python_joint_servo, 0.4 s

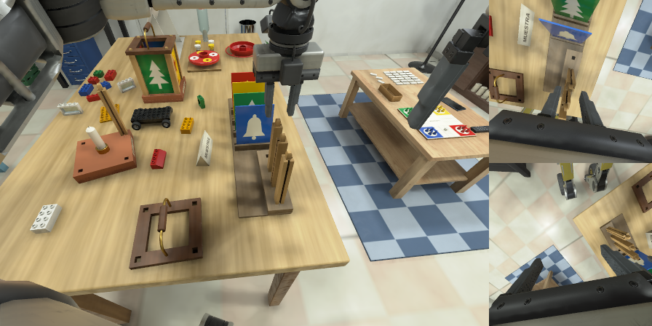R joints 126 46 -98 111 -60 98 -115, 365 -171 1111, 0 0 -100, 0 100 0, 110. L joints 106 17 -102 75 -74 87 78, 506 58 996, 0 0 -100, 37 -93 0, 36. Torso joints 387. Base. Head 16 48. Camera 116 22 1258, 64 18 -74, 28 -96 0
right.servo_j([2.200, 0.797, -1.708, 1.930, -1.050, 1.713, -2.002])
right.gripper.move(0.110)
left.servo_j([1.845, 0.289, -1.782, 1.314, -1.285, 1.511, 1.370])
left.gripper.move(0.036)
torso.move(0.387)
base.move(0.000, 0.000, 0.000)
head.move(0.279, 0.838)

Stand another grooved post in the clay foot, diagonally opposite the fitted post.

left.servo_j([1.814, 0.291, -1.797, 1.326, -1.308, 1.477, 1.376])
